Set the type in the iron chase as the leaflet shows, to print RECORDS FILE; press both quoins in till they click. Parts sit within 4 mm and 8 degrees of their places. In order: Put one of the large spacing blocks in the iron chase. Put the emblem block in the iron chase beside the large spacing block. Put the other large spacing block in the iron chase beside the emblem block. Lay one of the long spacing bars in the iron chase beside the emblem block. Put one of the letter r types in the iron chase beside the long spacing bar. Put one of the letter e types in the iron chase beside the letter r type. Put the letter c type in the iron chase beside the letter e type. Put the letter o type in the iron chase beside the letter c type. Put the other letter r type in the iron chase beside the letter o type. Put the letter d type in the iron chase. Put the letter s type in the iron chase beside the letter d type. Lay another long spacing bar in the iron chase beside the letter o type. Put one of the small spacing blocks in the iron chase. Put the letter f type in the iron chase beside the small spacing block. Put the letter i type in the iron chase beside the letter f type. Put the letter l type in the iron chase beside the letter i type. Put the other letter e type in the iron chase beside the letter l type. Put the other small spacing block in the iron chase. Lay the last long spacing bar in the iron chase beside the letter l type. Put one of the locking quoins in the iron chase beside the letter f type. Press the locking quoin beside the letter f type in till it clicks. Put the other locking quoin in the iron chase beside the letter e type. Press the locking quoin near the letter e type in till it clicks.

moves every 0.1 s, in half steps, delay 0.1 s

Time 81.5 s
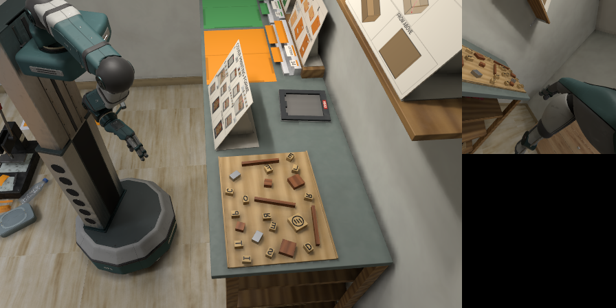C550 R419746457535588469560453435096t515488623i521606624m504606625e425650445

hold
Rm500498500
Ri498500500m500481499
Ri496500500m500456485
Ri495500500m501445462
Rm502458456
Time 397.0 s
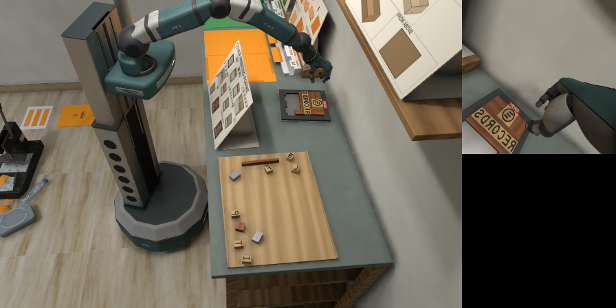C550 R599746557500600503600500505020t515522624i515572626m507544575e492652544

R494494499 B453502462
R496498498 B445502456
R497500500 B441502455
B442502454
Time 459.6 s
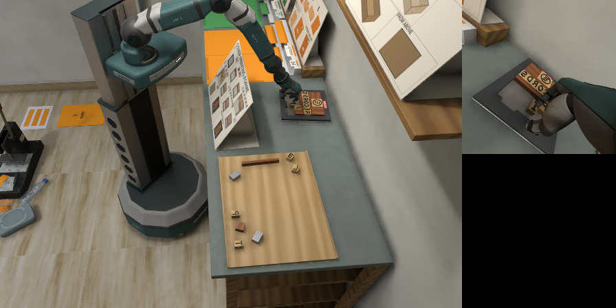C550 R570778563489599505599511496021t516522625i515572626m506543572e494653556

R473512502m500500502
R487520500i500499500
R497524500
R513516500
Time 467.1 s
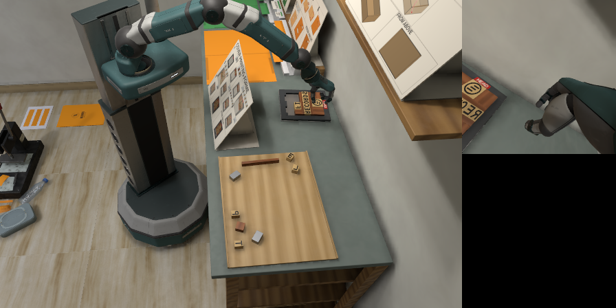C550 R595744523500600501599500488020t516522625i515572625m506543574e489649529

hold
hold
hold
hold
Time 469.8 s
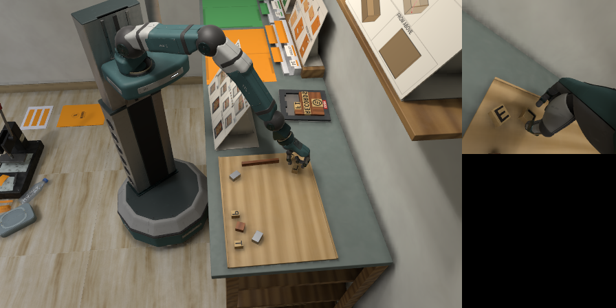C550 R569778468498600495594500465022t515521625i515573625m506543574e487661502

R500522500
R501526498
R501524498500500500500
R498516499
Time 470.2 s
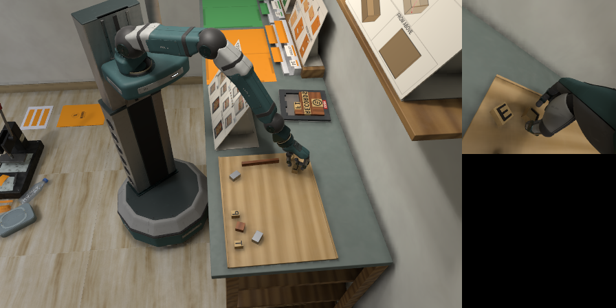C550 R569782468498600495594500465022t515521625i515573625m506543574e488664502

hold
hold
R500500500
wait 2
Rt500506500i500495500
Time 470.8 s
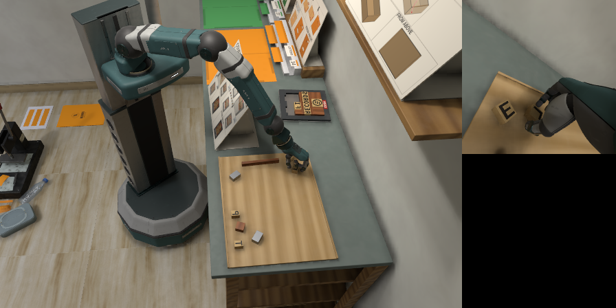C550 R569784468498600495594500465022t515521625i515573625m506543574e488666502

hold
Rt500506500i500495500
Rt500506500i500495500
Rt500505500i500495500
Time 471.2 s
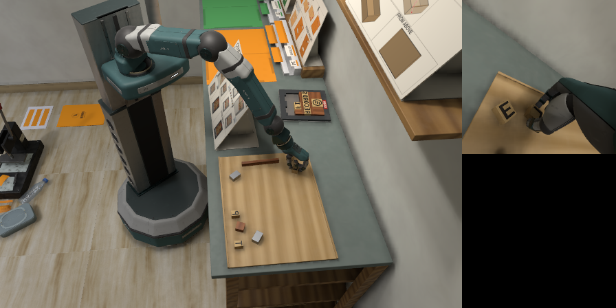C550 R569784468498600495594500465013t515527625i515568625m506543574e488666502

Rt500505500i500495500
Rt500502499i500498499
Rt501506498i501494498m500500498
Rm500500497
Rm500500497
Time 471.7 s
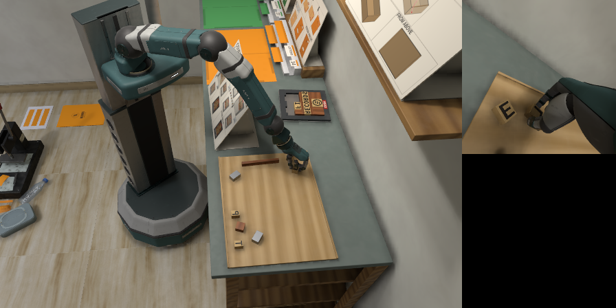C550 R569784468498600495594500465009t515530625i515565625m506543573e488666502

Rt500506499m500500497
Rm500500497
Rm500500497
R500484500
R500454500m500500497
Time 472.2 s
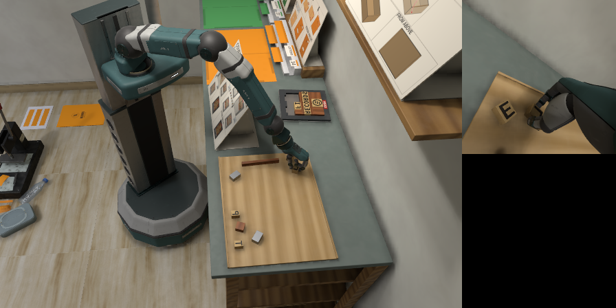C550 R569784468498600495594500465009t515530625i515565625m506543569e488666502

R495448474500504500500
R484472429499510502500
R482506422500512500500
R489534457
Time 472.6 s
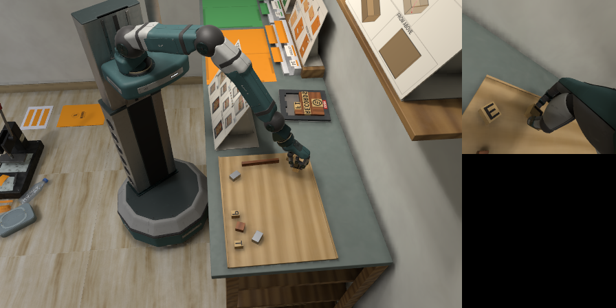C550 R568776461498600495592500462009t515530625i515565625m506543566e485661500

R496540488500502500500
R498534499
R499522497506510496500
R498508495515526491500
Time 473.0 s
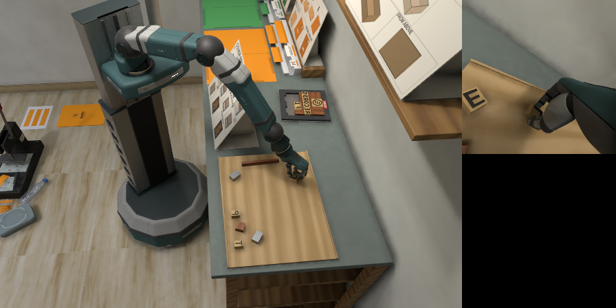C550 R566783456497600495591500459009t515530625i515565625m506543566e486668497

R495502496523538486500
R495502496525542482500
R495502496524542479500
R493502497522540479500
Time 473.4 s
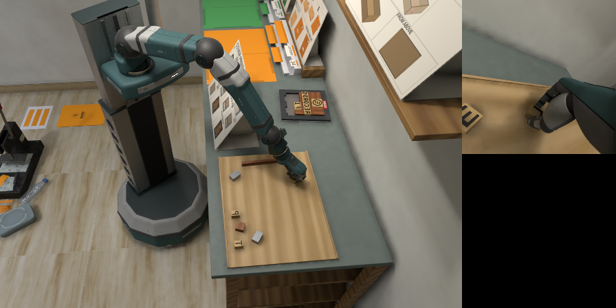C550 R566784456508599509578500438009t515530625i515565625m506543566e485668495

R493502497522538477500
R494502498521538474500
R494504498519536469500
R492504499518534466500
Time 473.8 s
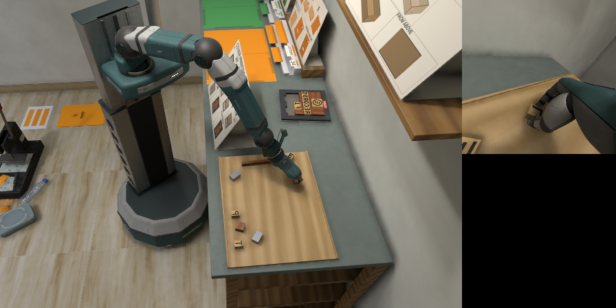C550 R566785456529593520557500417009t515530625i515565625m506543566e484667494

R491506501519532464500
R493506501518530462500
R494508500515528458500
R494508500513524458500
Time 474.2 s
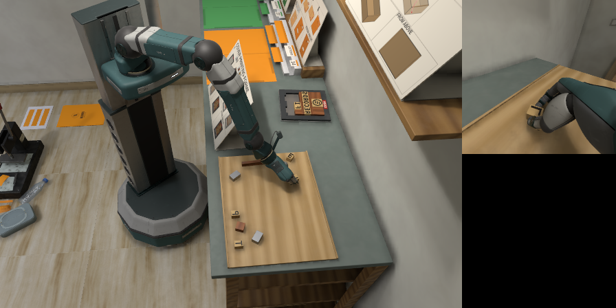C550 R566785456558579521534500406009t515530625i515565625m506543566e484670494

R493506501510516465500
R496504500503508482500
hold
hold
